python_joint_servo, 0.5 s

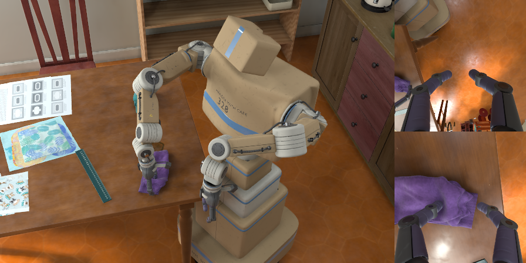R joints 102 -2 -121 65 -65 28 117, 440 -105 795, -11 3 -99, 74 67 -6, 62, tips 0 -40 146, 0 39 147. L joints 130 19 -127 94 -61 29 45, 449 206 936, 7 -3 -100, 49 87 1, 30, tips 0 24 146, 0 -23 147. Torso joints 418. Base. Camera 1100 829 2265, -48 -50 -72, -73 69 1
right.servo_j([1.785, -0.028, -2.118, 1.134, -1.140, 0.490, 2.035])
right.gripper.move(0.062)
right.move_thumb(0.000, -0.040, 0.146)
right.move_index(0.000, 0.039, 0.147)
left.servo_j([2.269, 0.323, -2.213, 1.648, -1.060, 0.512, 0.778])
left.gripper.move(0.030)
left.move_thumb(0.000, 0.024, 0.146)
left.move_index(0.000, -0.023, 0.147)
torso.move(0.418)
base.move(0.000, 0.000, 0.000)

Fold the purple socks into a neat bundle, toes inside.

right.servo_j([1.815, 0.001, -2.075, 1.268, -1.164, 0.387, 2.122])
right.move_index(0.000, 0.040, 0.147)
left.move_index(0.000, -0.024, 0.147)
base.move(0.000, 0.000, 0.001)
